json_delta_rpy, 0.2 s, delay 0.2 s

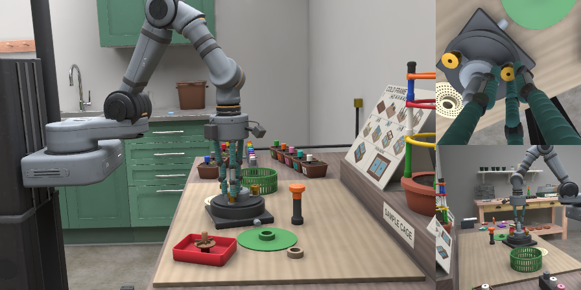R 495 -60 108, 0 0 -100, 19 -98 0, 24. Base. Camera 514 -1223 439, -4 98 -18, 100 4 -4

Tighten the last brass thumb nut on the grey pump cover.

{"arm": {"position": {"x": -0.3, "y": 0.0, "z": -0.2}, "rotation": {"roll": 0.0, "pitch": 0.0, "yaw": 1.6}, "grip": 0.30}}
